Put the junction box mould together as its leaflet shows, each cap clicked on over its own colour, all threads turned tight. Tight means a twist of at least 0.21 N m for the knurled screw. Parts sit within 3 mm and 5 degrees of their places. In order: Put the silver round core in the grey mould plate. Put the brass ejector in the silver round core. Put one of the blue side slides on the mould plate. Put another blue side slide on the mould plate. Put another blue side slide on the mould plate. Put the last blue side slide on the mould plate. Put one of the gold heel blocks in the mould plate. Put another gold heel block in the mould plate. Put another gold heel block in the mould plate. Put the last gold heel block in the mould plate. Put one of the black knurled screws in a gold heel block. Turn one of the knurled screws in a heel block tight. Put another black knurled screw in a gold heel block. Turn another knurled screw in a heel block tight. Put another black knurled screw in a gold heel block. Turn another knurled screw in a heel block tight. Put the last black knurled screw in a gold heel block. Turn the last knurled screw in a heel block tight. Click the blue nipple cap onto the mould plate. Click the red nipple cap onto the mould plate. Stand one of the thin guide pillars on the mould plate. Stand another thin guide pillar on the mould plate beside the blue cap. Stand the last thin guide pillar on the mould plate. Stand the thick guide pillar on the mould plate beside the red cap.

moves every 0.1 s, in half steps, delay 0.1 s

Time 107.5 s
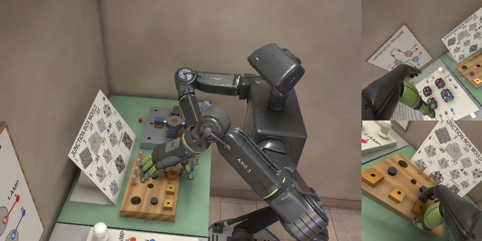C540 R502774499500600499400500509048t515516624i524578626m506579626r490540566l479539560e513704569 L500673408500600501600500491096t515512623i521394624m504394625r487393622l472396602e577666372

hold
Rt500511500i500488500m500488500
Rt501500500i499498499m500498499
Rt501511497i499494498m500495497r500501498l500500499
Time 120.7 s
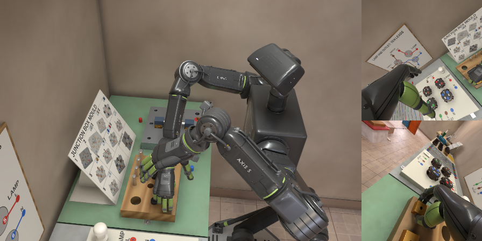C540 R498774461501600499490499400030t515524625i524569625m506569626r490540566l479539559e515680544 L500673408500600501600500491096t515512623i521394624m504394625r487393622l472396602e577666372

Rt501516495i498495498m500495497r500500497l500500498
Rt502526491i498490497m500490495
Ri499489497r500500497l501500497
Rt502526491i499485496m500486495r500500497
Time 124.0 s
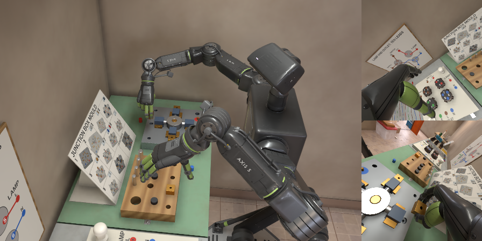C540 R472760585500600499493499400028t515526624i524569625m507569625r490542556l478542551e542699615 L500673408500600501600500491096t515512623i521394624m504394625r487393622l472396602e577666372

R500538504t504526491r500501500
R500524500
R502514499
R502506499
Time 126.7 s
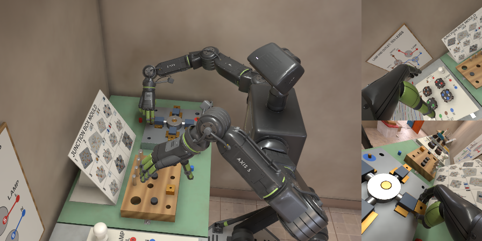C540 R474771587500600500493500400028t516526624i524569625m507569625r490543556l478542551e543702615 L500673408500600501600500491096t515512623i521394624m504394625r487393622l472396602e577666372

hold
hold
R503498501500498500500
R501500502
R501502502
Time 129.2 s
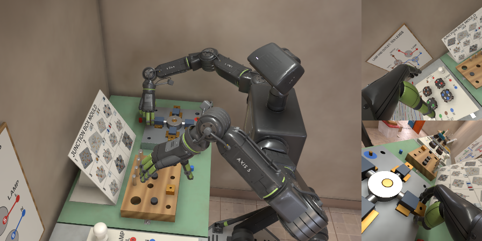C540 R474773587500600500494500400045t515517624i524577626m506577625r490542558l478541553e542703615 L500673408500600501600500491096t515512623i521394624m504394625r487393622l472396602e577666372

R501470502t500499500r500499506l501498505
R502482499l500499504
R502492499r500499505
Rr500500502l500500502
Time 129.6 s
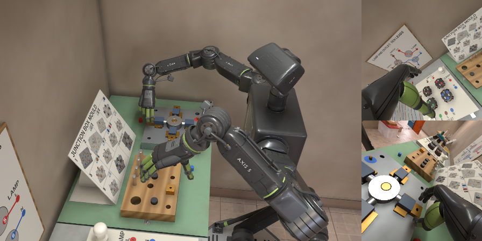C540 R474769587500600500494500400046t515516624i523577626m506578625r490540565l478539558e543701615 L500673408500600501600500491096t515512623i521394624m504394625r487393622l472396602e577666372

Rr500500502
R503494498t500499500i500501500
R507476484
R512460464
R521466426
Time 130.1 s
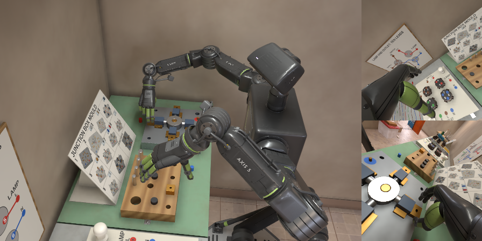C540 R475766585500600500494500400047t515515624i523578626m506578625r490540566l478539559e544699616 L500673408500600501600500491096t515512623i521394624m504394625r487393622l472396602e577666372

R530484394
R534494377500502500500
R535496375e483480486
R534496373500502500500
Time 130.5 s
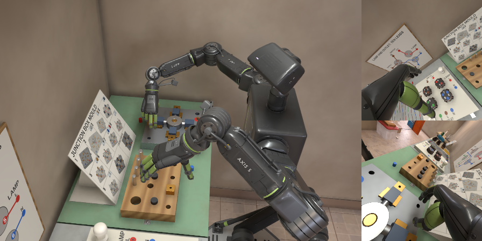C540 R480763562500600500493500400048t515515624i523578626m506578625r490540566l478539559e543695615 L500673408500600501600500491096t515512623i521394624m504394625r487393622l472396602e577666372

R535498375
R537500374
R535500375
R535502375500502500500
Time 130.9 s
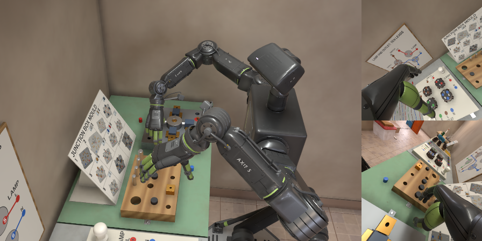C540 R487762534500600501492501400048t515515624i523578626m506578625r490540566l478539559e535691607 L500673408500600501600500491096t515512623i521394624m504394625r487393622l472396602e577666372

R535504375
R534504377
R534504377498502501500
R535504382
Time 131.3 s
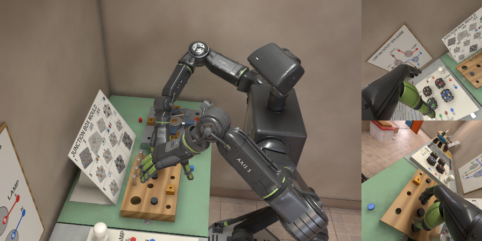C540 R494764507501600501492501400048t515515624i523578626m506578625r490540566l478539559e523684590 L500673408500600501600500491096t515512623i521394624m504394625r487393622l472396602e577666372

R532506390
R523506414
R517506440
R512506464499502503500
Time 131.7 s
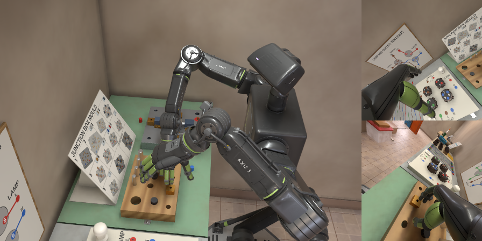C540 R500765487501600501491501400048t515515624i523578626m506578625r490540566l478539559e517680574 L500673407500600501600500491096t515512623i521394624m504394625r487393622l472396602e577666372

R508510482
R505510493
R502508499
R501504502
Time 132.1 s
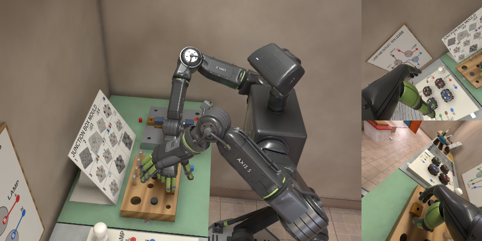C540 R501767481500600500490500400048t515515624i523578626m506578625r490540566l478539559e516678567 L500673408500600501600500491096t515512623i521394624m504394625r487393622l472396602e577666372

hold
hold
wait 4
R502498503
hold
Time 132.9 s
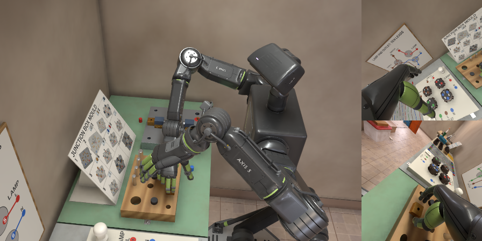C540 R501768481500600500490500400048t515515624i523578626m506578625r490540566l478539559e516679567 L500673408500600501600500491096t515512623i521394624m504394625r487393622l472396602e577666372

hold
hold
R498508501499500498500
R495518498496500497500
R496524497
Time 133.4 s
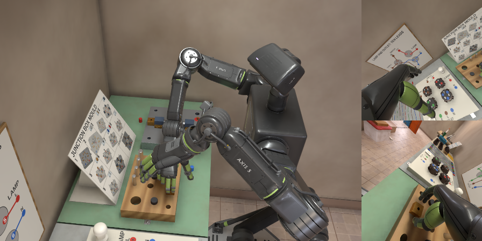C540 R501769481500600500490500400048t515515624i523578626m506578625r490540566l478539559e516680567 L500673408500600501600500491096t515512623i521394624m504394625r487393622l472396602e577666372

R500522500
R503514501
hold
hold
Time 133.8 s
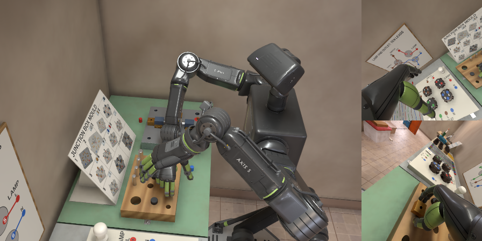C540 R500774480501600499490499400048t515515624i523578626m506578625r490540566l478539559e515684566 L500673408500600501600500491096t515512623i521394624m504394625r487393622l472396602e577666372

hold
Rt500506500i500494500m500494500
Rt500512500i500488500m500488500
Rt500512500i500487500m500488500
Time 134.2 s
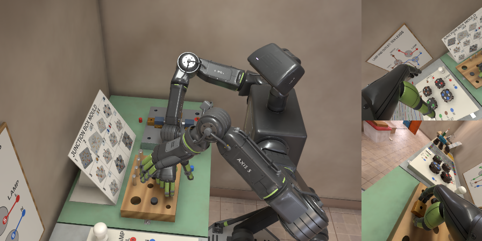C540 R500774480501600499490499400036t515521625i524572626m506572626r490540566l478539559e515684566 L500673408500600501600500491096t515512623i521394624m504394625r487393622l472396602e577666372

Rt500510500i500494500m500498500
Rt500505498i500497498m500497498r500500499
Rt501516495i499492497m499492496r500500497l501500498
Rt502525491i498486495m499486494
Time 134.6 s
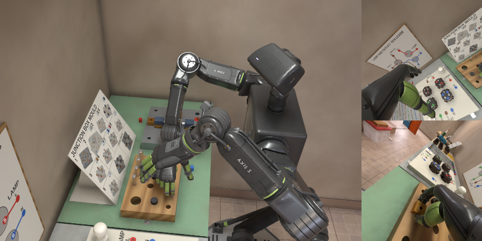C540 R500774480501600499490499400030t515525624i524569625m506570625r490540565l479539559e515684566 L500673408500600501600500491096t515512623i521394624m504394625r487393622l472396602e577666372

Rt503525491i498486496r500500497l501500497
Rt503526491i498484496m500485495r500500497
Rr500500497l500500498
Rr500500497l500500498
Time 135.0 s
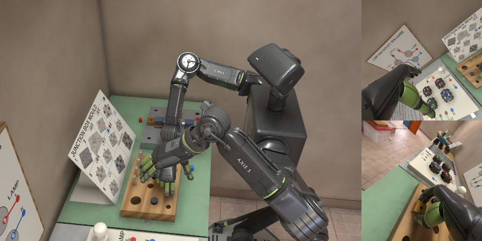C540 R500774480501600499490499400028t515526624i524569625m507569625r490540561l479539556e515684566 L500673408500600501600500491096t515512623i521394624m504394625r487393622l472396602e577666372

Rr500500497l500501498
hold
R502494503r500501497l500501498
R502478503
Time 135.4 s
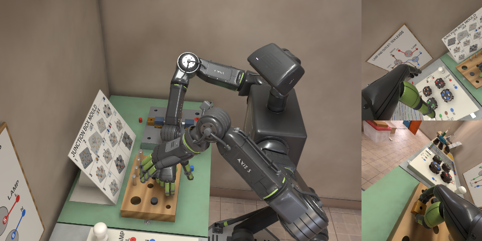C540 R500774480501600499490499400028t515525624i524569625m507569625r491541558l479540553e515684566 L500673408500600501600500491096t515512623i521394624m504394625r487393622l472396602e577666372

R505460509
R514450538r499501499l500501499
R523450570
R531458600500498500500
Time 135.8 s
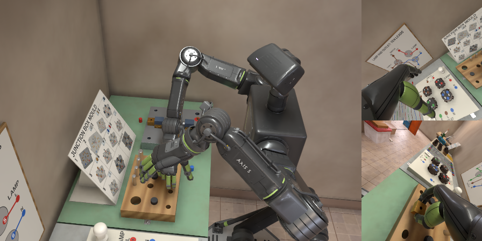C540 R502765488500600499490499400028t515525624i524568625m507568625r490542556l478542552e519678575 L500673408500600501600500491096t515512623i521394624m504394625r487393622l472396602e577666372

R538470616r500501499
R540476624
R540478624
R539478623
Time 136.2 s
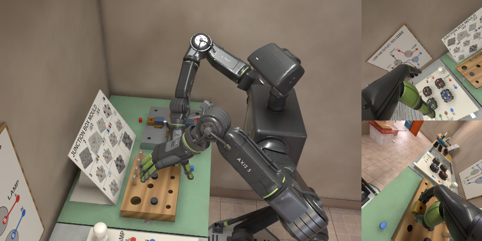C540 R510759513500600498491498400028t515525624i524568625m507568625r490542556l478542551e533677601 L500673408500600501600500491096t515512623i521394624m504394625r487393622l472396602e577666372

R542482623502498499500
R540486624
R540492624e625564588
R540496624502498499500
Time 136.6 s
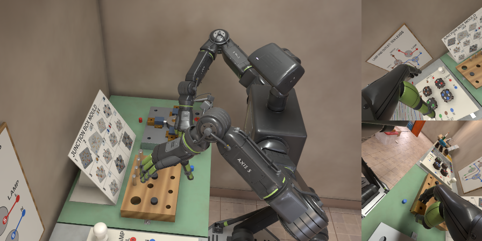C540 R518757539500600499491499400028t515525624i524568625m507568625r490543556l478542551e558686623 L500673408500600501600500491096t515512623i521394624m504394625r487393622l472396602e577666372

R540500629
R538500625
R537502624502498499500
R536508617
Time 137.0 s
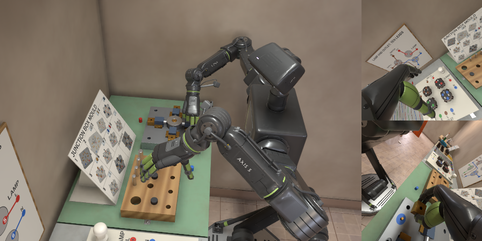C540 R527757566499600499492499400028t516525624i524568625m507568625r490543556l478542551e587698631 L500673408500600501600500491096t515512623i521394624m504394625r487393622l472396602e577666372

R532516606
R520532569
R509542532
R501538511
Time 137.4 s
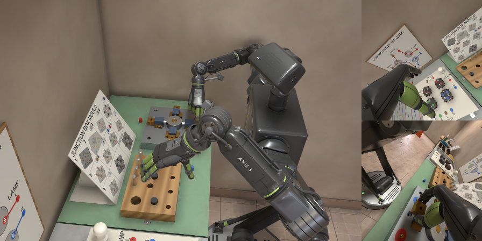C540 R532764582500600499493499400028t516525624i524568625m507568625r490543556l478542551e598704631 L500673408500600501600500491096t515512623i521394624m504394625r487393622l472396602e577666372

R499526503
R499516498
R500508500
hold
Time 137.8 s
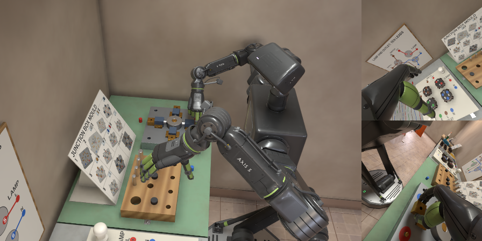C540 R532768582500600500493500400028t516525624i524568625m507568625r490543556l478542551e597703631 L500673408500600501600500491096t515512623i521394624m504394625r487393622l472396602e577666372

R502500499
hold
hold
hold
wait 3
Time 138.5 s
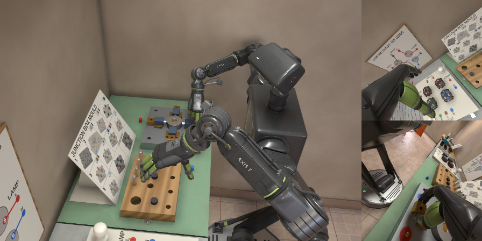C540 R532768582500600500493500400028t516525624i524568625m507568625r490543556l478542551e597703631 L500673408500600501600500491096t515512623i521394624m504394625r487393622l472396602e577666372

hold
R499498498
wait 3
R497504499
R495510498
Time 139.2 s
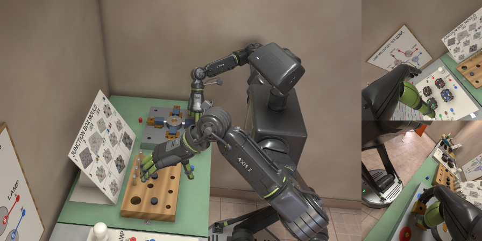C540 R531769582500600500493500400028t516525624i524568625m507568625r490543556l478542551e596703631 L500673408500600501600500491096t515512623i521394624m504394625r487393622l472396602e577666372

R495510498500502500500
R496506497
R499502498
R500500500500500500500
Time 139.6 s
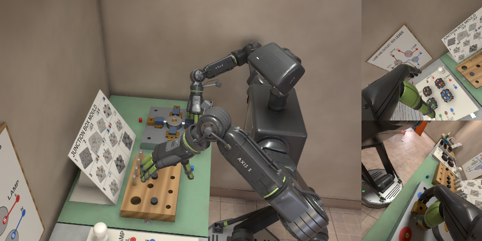C540 R531771581500600500492500400028t516525624i524568625m507568625r490543556l478542551e595703631 L500673408500600501600500491096t515512623i521394624m504394625r487393622l472396602e577666372

hold
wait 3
R503500501
R503502501
R501504502
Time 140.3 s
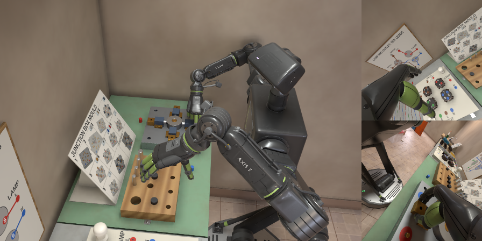C540 R531772582500600500492500400028t516525624i524568625m507568625r490543556l478542551e595703631 L500673408500600501600500491096t515512623i521394624m504394625r487393622l472396602e577666372

R500506500
R500506500
hold
hold
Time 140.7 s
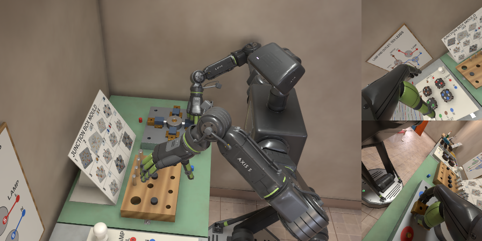C540 R531773582501600500492500400028t516525624i524568625m507568625r490543556l478542551e594703631 L500673408500600501600500491096t515512623i521394624m504394625r487393622l472396602e577666372

hold
R500500500
R500504500
R500506500
R500506500
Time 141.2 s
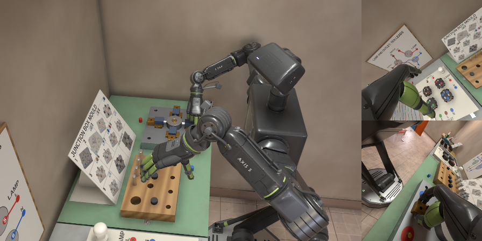C540 R531774582500600500492500400028t516525624i524568625m507568625r490543556l478542551e594703631 L500673408500600501600500491096t515512623i521394624m504394625r487393622l472396602e577666372

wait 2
Rt501514497i499493498m499493498
Rt500501500i500500501m500499500
Rt500498500i500502500m500502500
R500500500t500496500i500504500m500504500
R502490499t500492500i500508500m500509500r500499502l500499501
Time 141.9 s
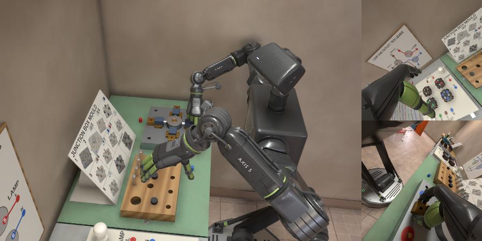C540 R531775582500600500492500400034t516522624i524571626m507570625r490543556l478542551e594703631 L500673408500600501600500491096t515512623i521394624m504394625r487393622l472396602e577666372

R503476501i500507500r500497503l500498504
R501470502t500496500m500504500r500498506l500499503
R500470500r500499504l501499506
R501482497t499501500l501499504
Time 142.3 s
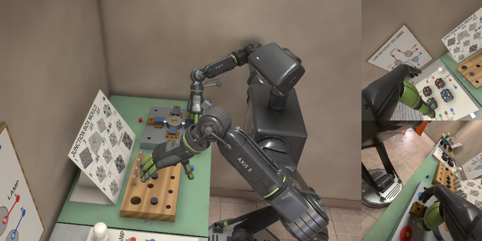C540 R531769582500600500492500400047t516516624i524577626m507578626r490540561l478540556e596703631 L500673408500600501600500491096t515512623i521394624m504394625r487393622l472396602e577666372

Rr500500502l501499504
Rr500500502
Rr500500502
R499494498500498500500i500499500r500500503
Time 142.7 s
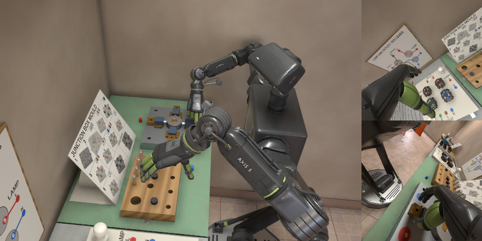C540 R531769582500600500492500400046t515517624i524577626m507577626r490540564l479539559e596703631 L500673408500600501600500491096t515512623i521394624m504394625r487393622l472396602e577666372

R492476491500494500500t501507499i500496499m500496499r500500501
R479460475500488500500t500503500i500497500m500497500r500500501
R458468446500472500500t501509499i499495499m500495499r500501500l500500499
R436484419500458500500t500499500i500499500m499500500r500500501l500501500
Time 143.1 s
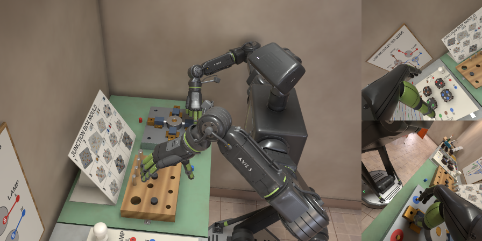C540 R526763576500600500503500400037t515522624i524574625m507574625r490540565l479539559e586699631 L500673408500600501600500491096t515512623i521394624m504394625r487393622l472396602e577666372

R425494402502452499500i500501500m500501500r500500501l500501500
R422496397500450500500t499496501l500500501
R422496395498448501500
R423498396498448501500
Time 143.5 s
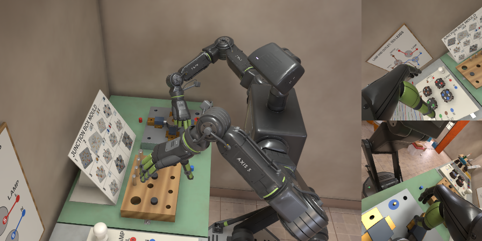C540 R509762554501600500539500408040t515519624i524574625m507575625r490540566l479539560e550693620 L499673408500600501600500491096t515512623i521394624m504394625r487393622l472396602e577666372

R423500396499448503500
R424500398499448503500
R431500406501452502500
R440504417500458500500
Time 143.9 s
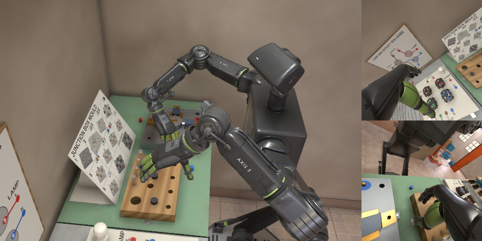C540 R494762535500600500568500427040t515519625i524574625m507575625r490540566l479539560e529694602 L500673408500600501600500491096t515512623i521394624m504394625r487393622l472396602e577666372

R458514441498470501500
R476524465499482503500
R488526486499490503500
R496522497
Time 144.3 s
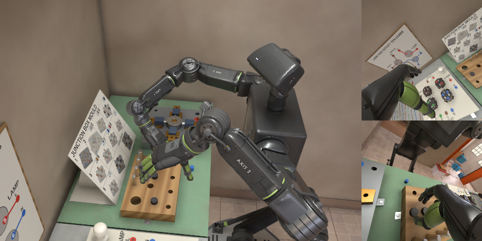C540 R485767523501600500582500442040t515519625i524574625m507575625r490540566l479539560e517699580 L500673408500600501600500491096t515512623i521394624m504394625r487393622l472396602e577666372

R501516502
R501510502
R501504502
hold
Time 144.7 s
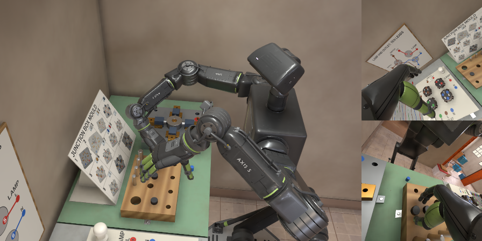C540 R485770523500600500582500442040t515519625i524574625m507575625r490540566l479539560e516701580 L500673408500600501600500491096t515512623i521394624m504394625r487393622l472396602e577666372

hold
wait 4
R504498503
hold
hold
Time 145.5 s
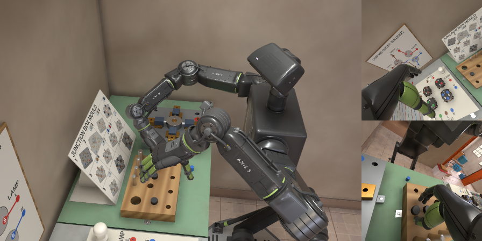C540 R485770523500600500582500442040t515519625i524574625m507575625r490540566l479539560e516701580 L500673408500600501600500491096t515512623i521394624m504394625r487393622l472396602e577666372

hold
R502506503
R500516504
R502522503
R503522501
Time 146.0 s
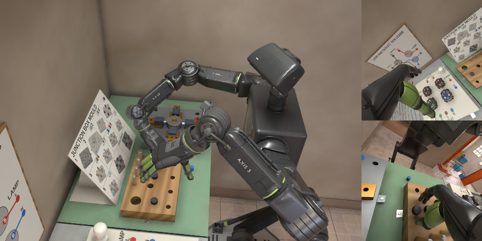C540 R485772524500600500582500442040t515519625i524574625m507575625r490540566l479539560e516702580 L500673408500600501600500491096t515512623i521394624m504394625r487393622l472396602e577666372

R503512501
hold
R501498502
hold
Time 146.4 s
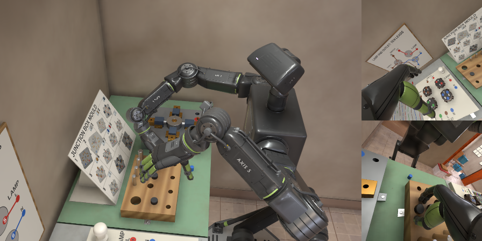C540 R485775523500600500582500442040t515519625i524574625m507575625r490540566l479539560e516703579 L500673408500600501600500491096t515512623i521394624m504394625r487393622l472396602e577666372

Rt500507500i500495500m500495500
Rt500513500i500489500m500488500
Rt500512500i500489500m500488500
Rt500503499i500499500m500499500l500500499
Rt501509497i499499499m499498498r500501498l500500498
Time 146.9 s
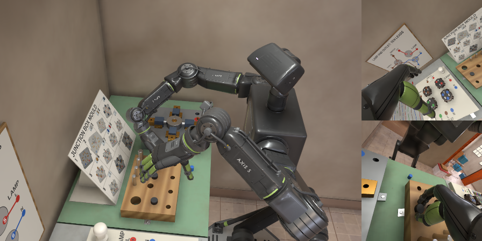C540 R485775523500600500582500442023t515528625i524566626m507566626r490540566l478539560e516703579 L500673408500600501600500491096t515512623i521394624m504394625r487393622l472396602e577666372

Rt502518494i499495498m499494497r500500497l501500497
Rt502521493i499490497m499490496r500500497
Rt501516495i499492498m500492497r500500497l501501497
Rt501513496r500500497
